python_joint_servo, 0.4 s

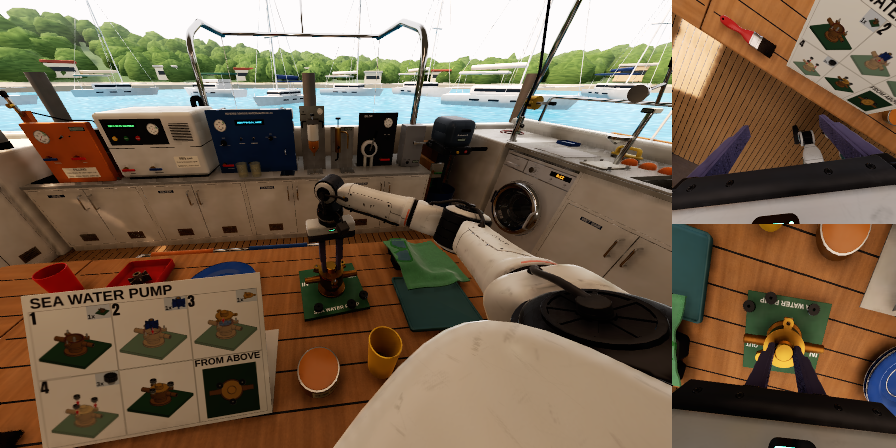R joints 59 58 -55 82 -107 95 50, 499 -424 110, 0 0 -100, 54 84 0, 34. L joints 116 49 -100 95 -72 98 -134, 469 260 310, 0 0 -100, 0 -100 0, 128. Torso joints 365. Base. Head -46 33. Camera 132 -64 595, 58 -61 -54, -72 -69 0
right.servo_j([1.032, 1.017, -0.969, 1.423, -1.865, 1.656, 0.880])
right.gripper.move(0.034)
left.servo_j([2.016, 0.849, -1.744, 1.658, -1.264, 1.708, -2.335])
left.gripper.move(0.128)
torso.move(0.365)
base.move(0.000, 0.000, 0.000)
head.move(-0.804, 0.571)

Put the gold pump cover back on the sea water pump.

right.servo_j([1.018, 1.013, -0.973, 1.416, -1.870, 1.636, 0.877])
right.gripper.move(0.044)
left.servo_j([2.016, 0.848, -1.744, 1.657, -1.265, 1.708, -2.335])
